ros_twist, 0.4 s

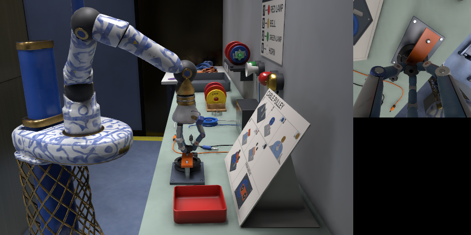R 503 38 939, 0 0 -100, -88 -48 0, 23, tips 0 -22 146, 17 8 146, -14 10 145. Base. Camera 1038 -883 1345, -51 82 -27, 85 52 -3

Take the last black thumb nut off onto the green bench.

twist: {linear: {x: 0.000, y: -0.001, z: 0.003}, angular: {x: 0.00, y: 0.00, z: 0.00}}
gripper: {position: 0.008}
thumb: {thumb_x: 0.000, thumb_y: 0.000, thumb_z: 0.000}
index: {index_x: 0.000, index_y: 0.000, index_z: 0.000}
middle: {middle_x: -0.003, middle_y: -0.002, middle_z: 0.000}
cmd_vel: {linear: {x: 0.000, y: 0.000}, angular: {z: 0.000}}
